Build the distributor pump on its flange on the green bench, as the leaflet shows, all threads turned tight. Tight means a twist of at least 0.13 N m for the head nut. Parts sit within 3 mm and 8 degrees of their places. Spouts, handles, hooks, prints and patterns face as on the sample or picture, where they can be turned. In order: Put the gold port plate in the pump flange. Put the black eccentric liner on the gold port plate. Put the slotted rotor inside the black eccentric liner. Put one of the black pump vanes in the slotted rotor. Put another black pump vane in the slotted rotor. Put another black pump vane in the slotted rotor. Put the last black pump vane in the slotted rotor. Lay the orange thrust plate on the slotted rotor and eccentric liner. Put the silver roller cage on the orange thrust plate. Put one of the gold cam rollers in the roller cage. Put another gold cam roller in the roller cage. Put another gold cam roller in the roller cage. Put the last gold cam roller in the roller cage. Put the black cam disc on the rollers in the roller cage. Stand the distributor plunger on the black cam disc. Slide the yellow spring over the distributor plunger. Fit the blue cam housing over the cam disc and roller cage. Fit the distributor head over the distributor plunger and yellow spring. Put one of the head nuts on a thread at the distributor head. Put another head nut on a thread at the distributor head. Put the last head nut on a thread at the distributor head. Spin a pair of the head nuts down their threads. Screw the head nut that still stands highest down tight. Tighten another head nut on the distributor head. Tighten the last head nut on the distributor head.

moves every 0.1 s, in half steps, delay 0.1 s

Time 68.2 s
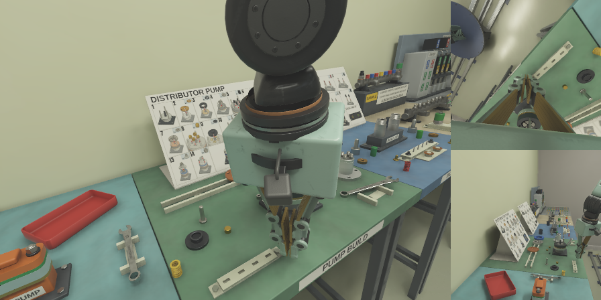C523 R522572321510597522410500543003e587406273

R517390536500472500500
R522400554501456502500
R526432566501448502500
R529460566501446502500
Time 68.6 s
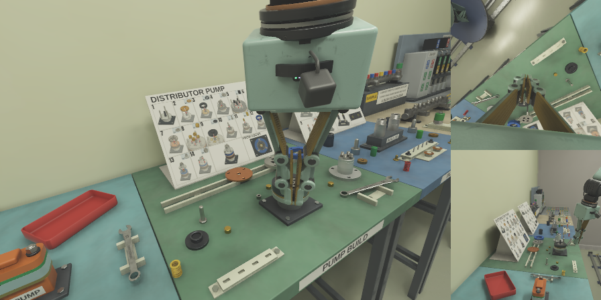C523 R525551329503597523402498520003e604396270

R527476567503446501500
R528480565504448503500
R525490559504450503500
R523498556501452502500
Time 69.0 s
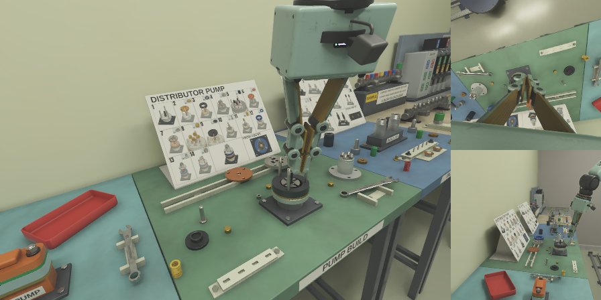C523 R531546343492597522402497481003e616392273

R522498554501456502500
R520510546501462502500
R513528534501472502500
R508554519502484499500
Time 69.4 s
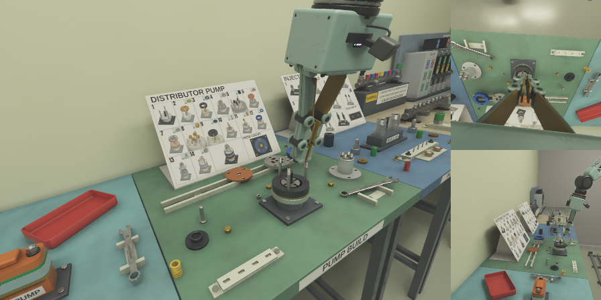C523 R536547353485597518412495453003e621392279

R504570507
R500560500
R499536498503500501500
R502514499
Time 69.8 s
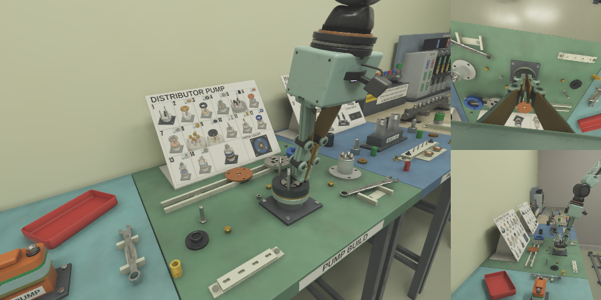C523 R536559355485597518414496449003e616395285

hold
hold
hold
R500504500
R499508498
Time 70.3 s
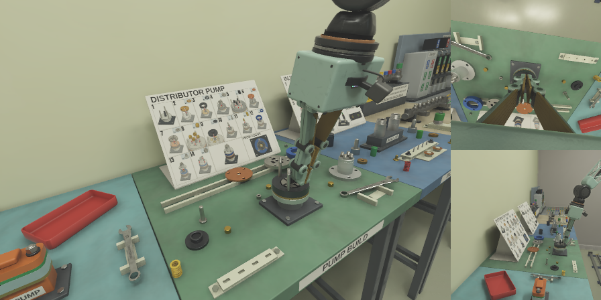C523 R537561355484597519414496449003e615396285

R500512500
R502510499
R503506501
hold
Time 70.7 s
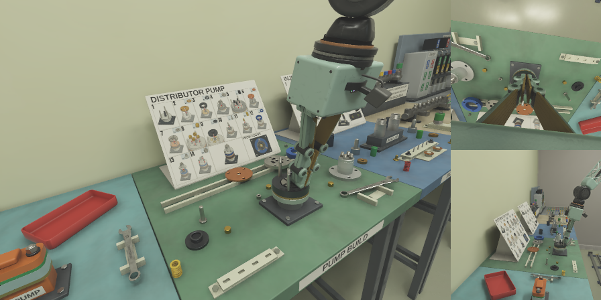C523 R537562355484597519414496449003e614396286

R503502501
R503502501
R504502503
hold
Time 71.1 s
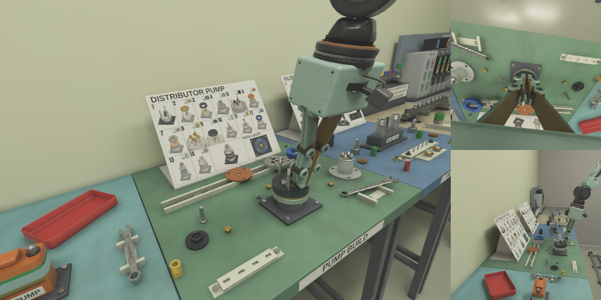C523 R537563355484597519414496449003e614396286

hold
R500502500
R498502501
R496504500
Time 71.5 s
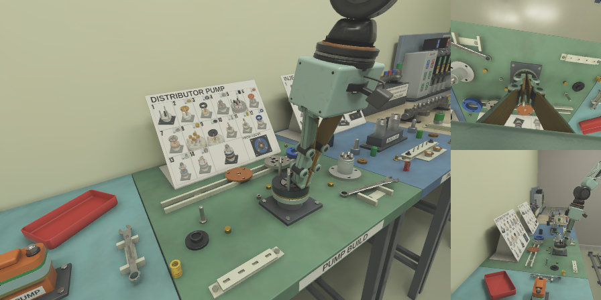C523 R537563355484597519414495449003e614397286

hold
hold
hold
R500502500503500496500
